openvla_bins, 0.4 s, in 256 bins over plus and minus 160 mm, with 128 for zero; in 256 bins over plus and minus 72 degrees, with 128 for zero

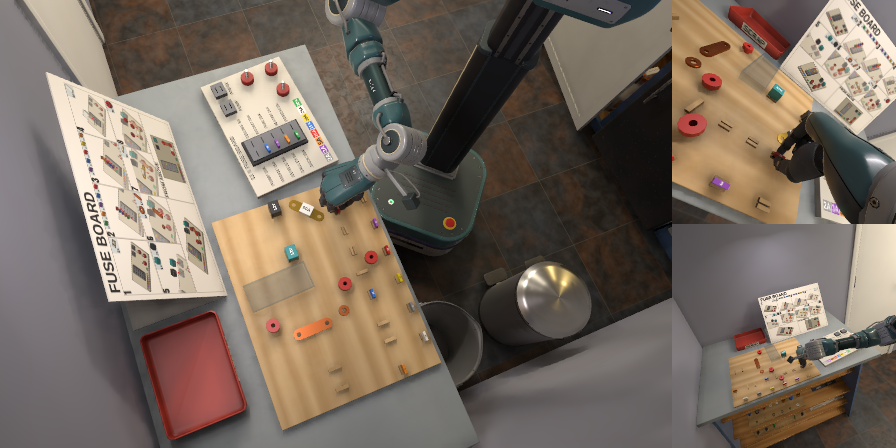R 4 -36 1082, -14 32 94, -92 31 -24, 0, tips 15 37 124, 16 54 125, 6 43 74, -10 41 66, -21 39 59. Base. Camera 1045, 8 -31 -95

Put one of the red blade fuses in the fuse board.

129 121 108 128 128 128 0 129 131 127 128 125 127 128 128 124 128 128 124 129 128 125 128 128 128
